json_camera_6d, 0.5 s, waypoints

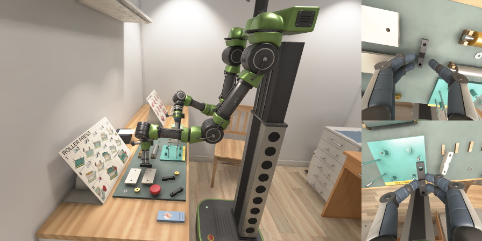R -25 77 1204, -5 93 37, 5 -37 93, 9, tips 0 -13 144, 12 14 146, -12 14 146. L -200 232 1029, -3 93 37, -4 -37 93, 27, tips 0 23 146, 12 -22 147, -12 -22 147. Base. Camera 1510, 3 -93 -37
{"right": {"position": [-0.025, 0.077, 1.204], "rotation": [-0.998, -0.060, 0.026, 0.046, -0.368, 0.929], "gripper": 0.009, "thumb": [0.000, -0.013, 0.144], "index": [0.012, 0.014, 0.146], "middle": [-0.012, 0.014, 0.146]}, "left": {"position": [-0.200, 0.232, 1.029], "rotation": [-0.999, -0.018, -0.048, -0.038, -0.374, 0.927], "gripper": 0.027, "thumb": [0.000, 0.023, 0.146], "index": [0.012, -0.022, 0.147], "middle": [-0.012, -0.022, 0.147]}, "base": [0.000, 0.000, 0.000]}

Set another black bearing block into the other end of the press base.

{"right": {"position": [-0.037, 0.084, 1.202], "rotation": [-0.999, -0.046, 0.021, 0.039, -0.440, 0.897], "gripper": 0.000, "thumb": [0.000, -0.003, 0.141], "index": [0.012, 0.004, 0.143], "middle": [-0.012, 0.004, 0.143]}, "left": {"position": [-0.200, 0.233, 1.028], "rotation": [-0.999, -0.018, -0.048, -0.038, -0.374, 0.927], "gripper": 0.028, "thumb": [0.000, 0.023, 0.146], "index": [0.012, -0.022, 0.147], "middle": [-0.012, -0.022, 0.147]}, "base": [0.000, 0.000, 0.000]}
